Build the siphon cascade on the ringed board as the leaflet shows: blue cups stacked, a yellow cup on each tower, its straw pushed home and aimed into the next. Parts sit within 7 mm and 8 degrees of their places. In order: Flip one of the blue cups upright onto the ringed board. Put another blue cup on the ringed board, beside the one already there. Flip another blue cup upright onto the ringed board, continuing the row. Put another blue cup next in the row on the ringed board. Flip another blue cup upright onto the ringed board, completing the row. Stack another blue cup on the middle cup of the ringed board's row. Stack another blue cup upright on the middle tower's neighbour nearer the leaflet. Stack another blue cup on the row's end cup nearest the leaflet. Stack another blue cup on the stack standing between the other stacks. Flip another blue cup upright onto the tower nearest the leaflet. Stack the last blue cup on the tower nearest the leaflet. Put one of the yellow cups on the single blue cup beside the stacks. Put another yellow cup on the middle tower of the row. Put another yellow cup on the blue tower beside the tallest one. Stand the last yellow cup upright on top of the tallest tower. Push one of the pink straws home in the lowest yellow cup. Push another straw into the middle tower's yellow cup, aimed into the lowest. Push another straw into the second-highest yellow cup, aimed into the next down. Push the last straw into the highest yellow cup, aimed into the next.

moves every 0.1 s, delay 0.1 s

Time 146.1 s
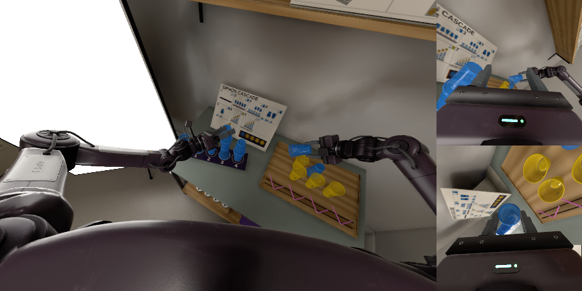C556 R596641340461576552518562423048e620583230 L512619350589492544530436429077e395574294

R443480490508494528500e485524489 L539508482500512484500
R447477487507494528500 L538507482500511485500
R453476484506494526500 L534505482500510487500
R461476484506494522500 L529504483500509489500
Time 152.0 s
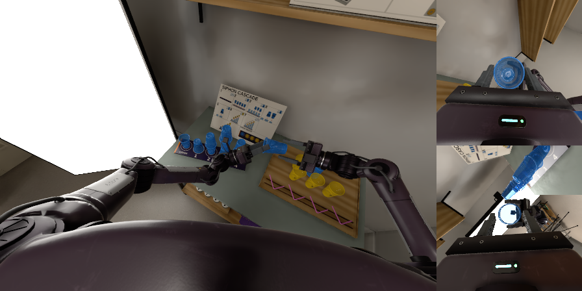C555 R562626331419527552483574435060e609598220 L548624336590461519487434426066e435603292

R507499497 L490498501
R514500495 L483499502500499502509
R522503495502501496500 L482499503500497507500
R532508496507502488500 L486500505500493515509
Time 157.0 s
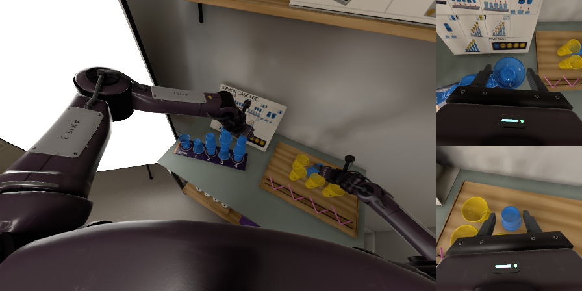C556 R633674334516572568597501476060e616588219 L528636362534583545579500439078e437549314

R500509500
R499505498
R499502498
R499500499500500500500
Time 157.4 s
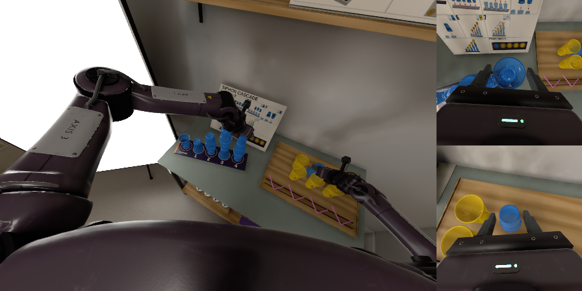C556 R634679335517572567597500476060e614591221 L528636362534583545579500439078e436549314

hold
hold
R499498499500500500487
hold
hold
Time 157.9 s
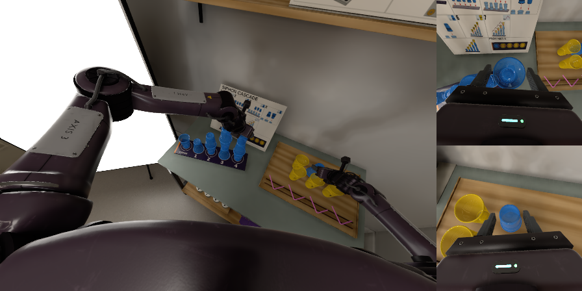C556 R634679335516572567597500476060e614592221 L528636362534583545579500439078e437548314

hold
hold
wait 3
R500499499
R500500499
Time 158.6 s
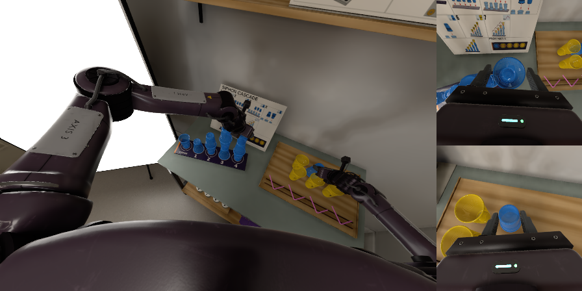C556 R634679335516572567597500476047e614591221 L528636362534583545579500439078e437549314

R499502499
R499503499
R499503499
R498504499
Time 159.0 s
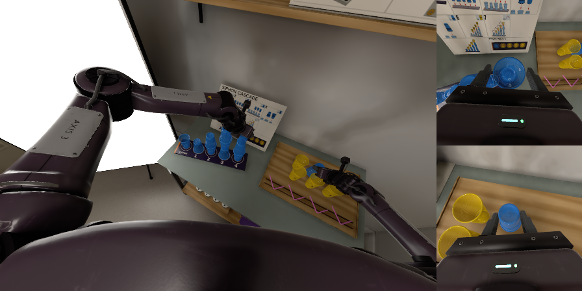C556 R634680335516572567597500476048e614592222 L528636362534583545579500439078e437549314

R498505499
R498503499
R499499499
hold
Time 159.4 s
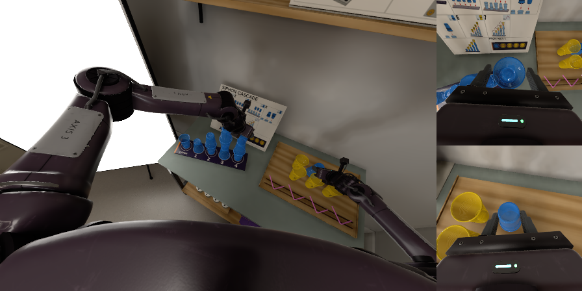C555 R634682335516572568597500476048e613593222 L528636362534583545579500439078e437549315

hold
hold
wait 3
R498498499
hold
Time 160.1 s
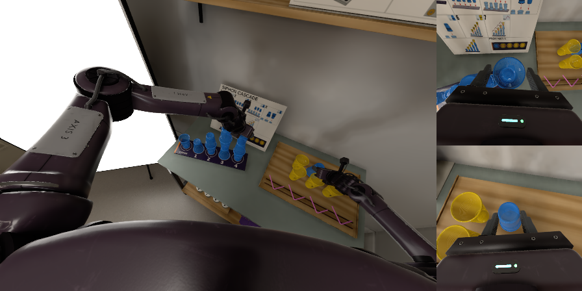C556 R634681335516572567597500476048e613593222 L528636362534583545579500439078e437548314

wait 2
R499496499 L499497499
R499492499 L499494499
R499485499e503496497 L498489499
R499476498e506491495 L496484499501499499500
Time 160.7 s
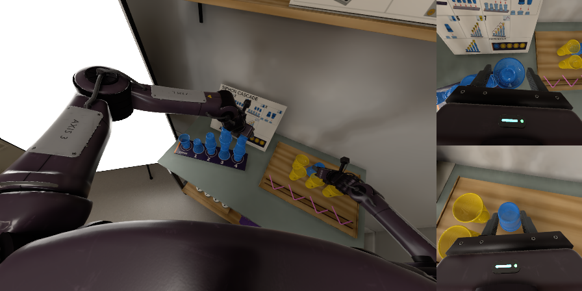C556 R634680335516572567597500477048e614592222 L528635362534583545579500439078e436548314

R498463499 L488480501503496498500
R496454501 L477479503506493497500
R486453508 L467483504506493497500
R476456516 L461486505504495498500
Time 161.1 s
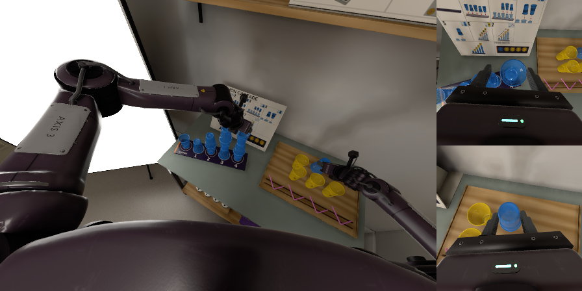C556 R633665335516572568597500476048e618583218 L523627363534579551583501443078e430544314

R468461523 L458488505502496499500
R463467525500499500500 L459489505502497499500e468491489
R459471522500496500500 L460489505502498499500
R456470518499493500500e494514518 L460489504502498499500
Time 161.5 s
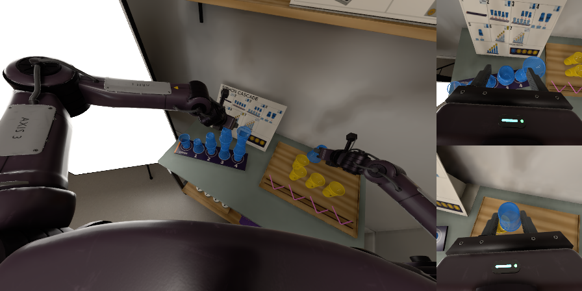C556 R621648345516572567597500477048e620581223 L506622365532576556586501449078e415541309

R453470511499490501500e495511516 L459489503502498499500
R450470505500486501500e498505514 L459489503
R449471499500482501500e500500511 L458489504501499499500
R449471495501480502500e501498509 L459489504501498499500
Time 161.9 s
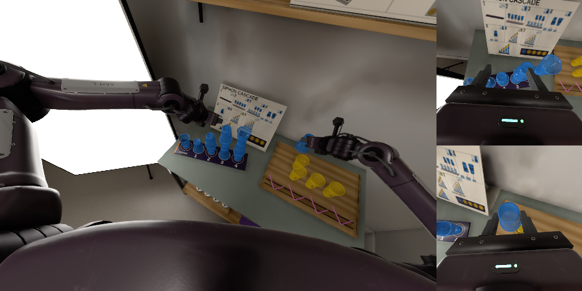C556 R600636351505573569600500492048e619585229 L489617367532574559587502451078e399539301

R449471492502478502500e502496507 L459489504502498499500
R449472489503477502500e501497506 L459490504502498499500
R449471488504478502500 L459489505501498499500
R449472488504478502500 L460490504501498499500
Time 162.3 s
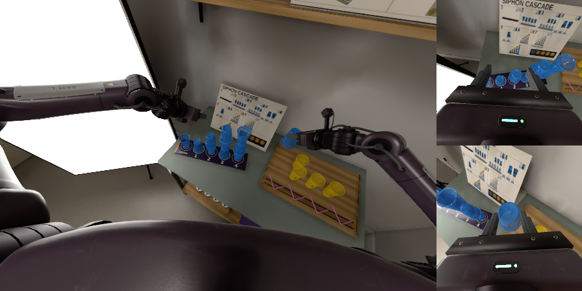C556 R578623348481571568597502524048e620582231 L471612370531572562589501454078e386539290

R449472488505479502500 L459489504502498499500
R450472488506481502500 L460490505502498499500
R453475489505484502500 L463490504502497499500
R459479491504487502500 L467491504503496498500
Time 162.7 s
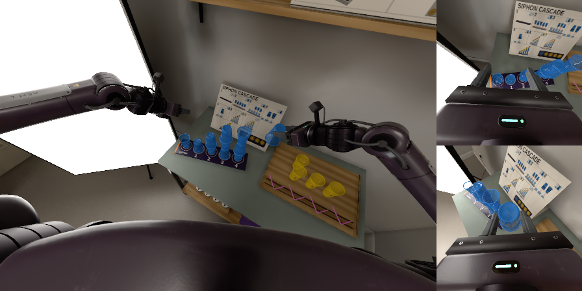C556 R556611343459565564585501553048e620583235 L453608372531570564590501456078e377541278

R472488497503492501500 L476493503504496498500
R484497502502496501500 L485495501503497498500
R494501503 L494496500502498499500
hold
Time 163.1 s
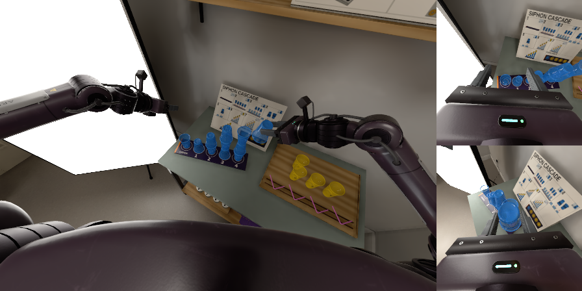C556 R543606342450561561577500564048e618586241 L442605374529566569592500461078e373544270

R501499499500500500500
hold
hold
hold
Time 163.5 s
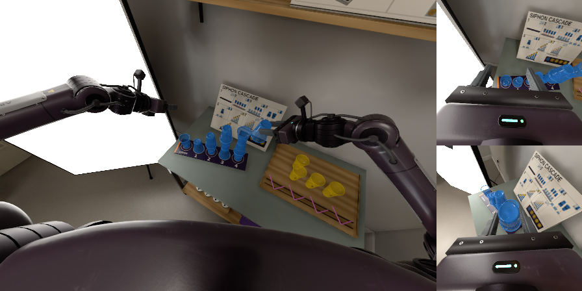C556 R542606342449561561577500564048e617586242 L442605374529566570593500462078e373544270

hold
R502500498 L501500499
R502501498
hold
hold
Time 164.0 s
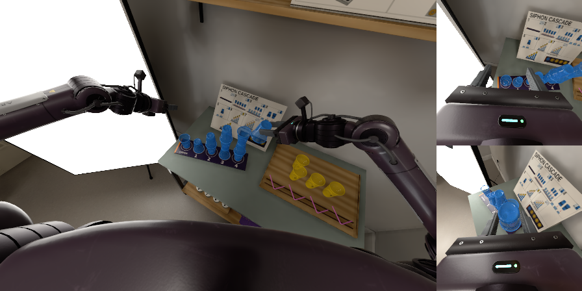C556 R543606342449561561577500564048e618586241 L442605374529566570593500462078e373544270

hold
R497500503500500499500
R494502508499500499500
R487506515497500498500
R481509522495500496500
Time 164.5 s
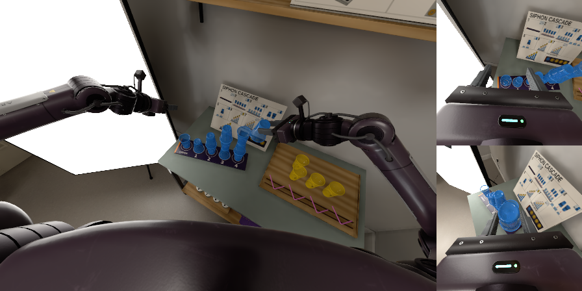C555 R541607344450562560577500564048e616588244 L442605374529566570593500462078e373544270

R478510526494500495500
R478509525495500495500 L500499499
R482508520496500496500
R488507513497500497500
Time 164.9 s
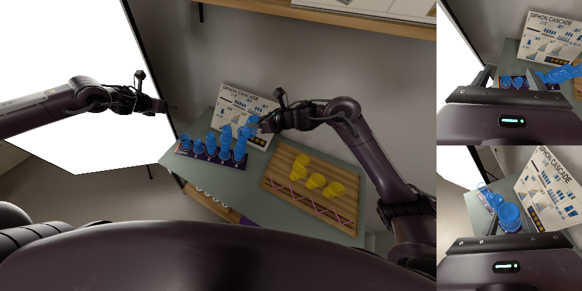C556 R532611355454570555577500564048e606591262 L442605374529566570593500462078e373544270

R494507506
R499508501
R501507499
R501505499
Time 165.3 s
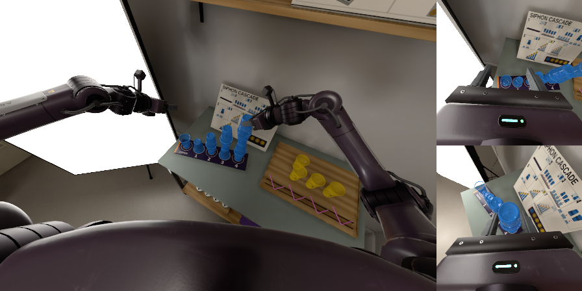C556 R529615359456573553577500564048e602591268 L442605374529566570593500462078e373544269

R501503499
R501501499500501500513
hold
R500499498500500500500
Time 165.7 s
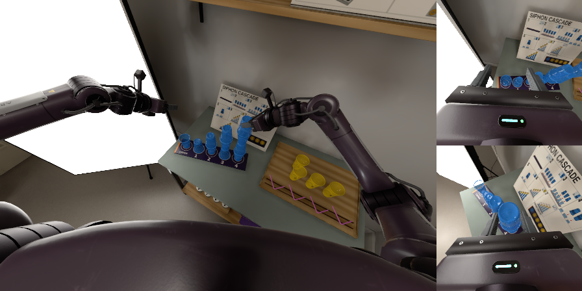C556 R529617360456573553577500564048e602592267 L442605374529566570593500462078e373544269

Re496503501
R501499499
hold
hold
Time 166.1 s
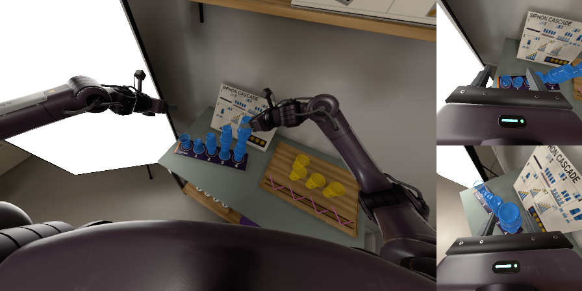C556 R529617360456573553577500564061e601593267 L442605374529566570593500462078e373544270

hold
R500497499
R500495498
R501491498
R501486499
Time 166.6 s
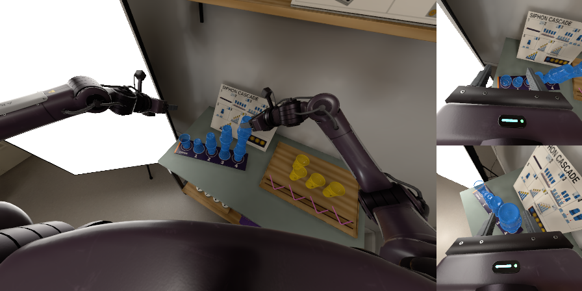C556 R528616359456573553577500564061e601593267 L442605374529566570593500462078e373544270

R501481499
R500479499e502488510
R500482499e504486509
R501488498e503489507
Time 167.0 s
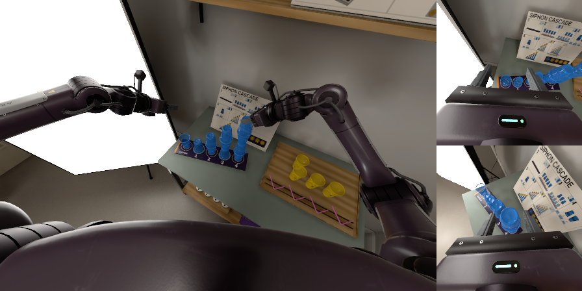C556 R528609360456573553577500564061e602589270 L442605374529566570593500462078e373544270

R501494498e502494504
hold
hold
hold
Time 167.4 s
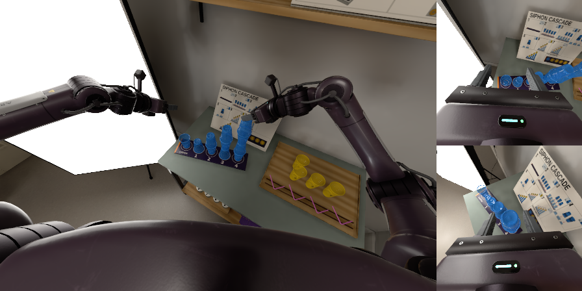C556 R528605360456573553577500564061e603586272 L442605374529566570593500462078e373544269

Re503494501
Re510483501
Re514476501
Re514474501
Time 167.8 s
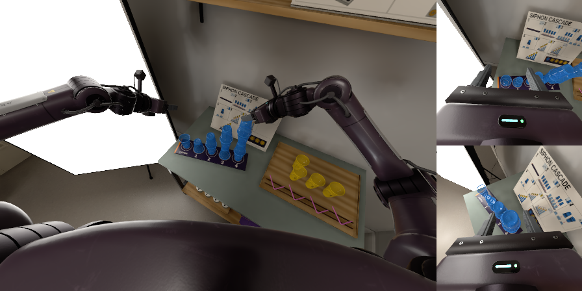C556 R528606360456573553577500564061e605582272 L442605374529566570593500462078e373544269

Re512473502
Re510473502
Re508474502
Re506476502
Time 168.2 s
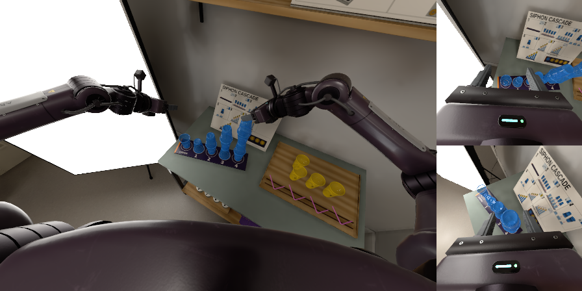C556 R528606360456573553577500564061e611570272 L442605374529566570593500462078e373544269

Re505475502
Re504475502
Re501476503
Re500477503
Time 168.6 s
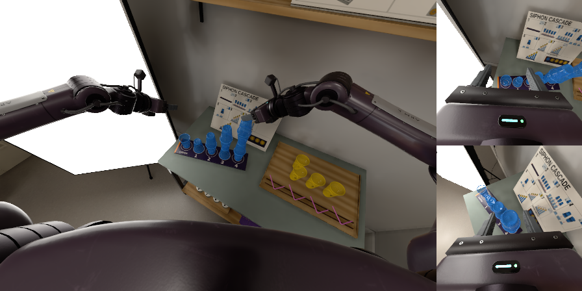C556 R528606360456573553577500564061e614559272 L442605374529566570593500462078e373544269

Re501476502
Re499477503
Re498477503 Le502497503
Re498484502
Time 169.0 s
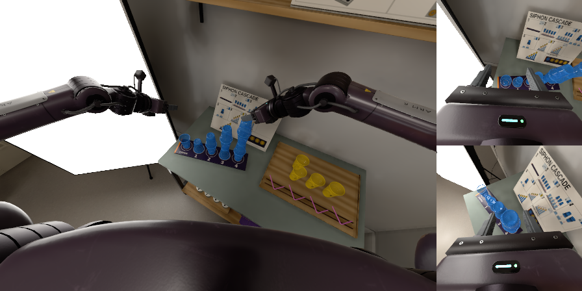C556 R528606360456573553577500564061e615549272 L442605374529566570593500462078e373544269

hold
hold
hold
R501498500500502501500
R501496502501509504500
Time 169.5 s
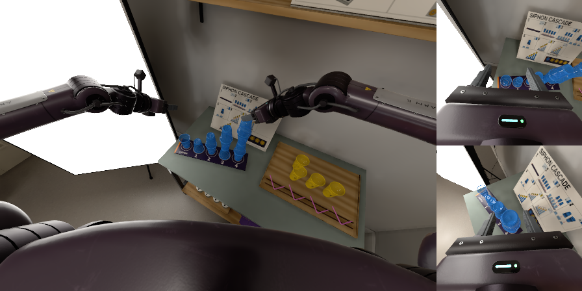C556 R528606360456573553577500564061e614544272 L442605374529566570593500462078e373543270

R503493505502518509500e503515497
R506490506502524512500e504522496
R510489505502523512500e504519495
R509491503502517509500e502514496
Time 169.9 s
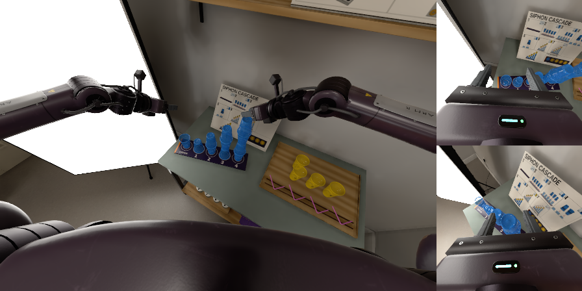C556 R530603362462567564590509544061e616550271 L442605374529566570592500462078e373543270

R505495501501508504500
R501498500501502501500
hold
R500499499
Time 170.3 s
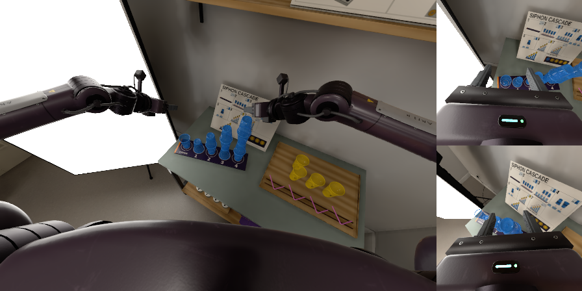C556 R532601363467562571594516529061e616553270 L442605374529566570593500462078e373543270

hold
hold
R504502498497503503517
R509506498494507508500
